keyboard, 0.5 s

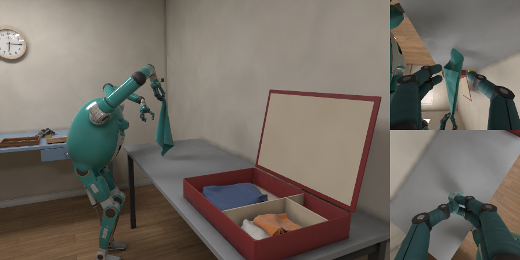R -238 164 2106, 40 90 -15, -49 6 -87, 0, tips 0 -5 142, 12 6 144, -12 6 144. L -390 356 2407, 39 61 -69, 88 -3 48, 48, tips 0 33 145, 12 -32 147, -12 -32 147. Base. Camera 608, 0 18 98, 100 0 0

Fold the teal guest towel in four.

R> d3 r9 s30 k7 q6 l8 L> a5 r3 s26 k3 q1 l1 z2
